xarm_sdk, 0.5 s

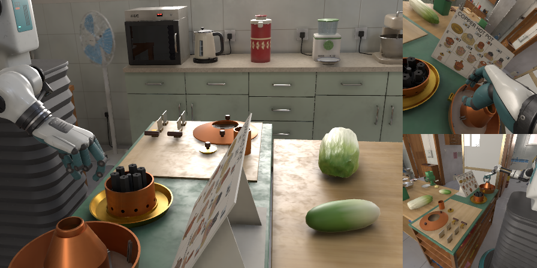R 503 -541 196, 10 9 -99, 99 1 10, 31, tips 15 24 125, 24 69 125, 6 70 126, -10 40 66, -22 39 60. Base. Camera 891 -1245 567, -18 92 -36, 98 17 -4
arm.set_servo_cartesian([503.3, -540.9, 195.9, 174.0, -5.0, 91.2])
arm.set_gripper_position(273)
arm.move_thumb(14.9, 23.9, 124.6)
arm.move_index(23.5, 69.5, 125.5)
arm.move_middle(6.4, 70.0, 125.6)
arm.move_ring(-10.2, 40.1, 65.7)
arm.move_little(-21.5, 38.8, 59.5)
base.move(0.0, 0.0, 0.0)

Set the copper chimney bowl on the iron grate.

arm.set_servo_cartesian([501.7, -648.0, 188.6, 172.4, -8.8, 72.8])
arm.set_gripper_position(233)
arm.move_thumb(14.9, 25.3, 125.1)
arm.move_index(23.5, 68.7, 124.9)
arm.move_middle(6.4, 68.3, 125.1)
arm.move_ring(-10.3, 40.0, 65.7)
arm.move_little(-21.3, 39.4, 59.3)
base.move(0.0, 0.2, 0.0)
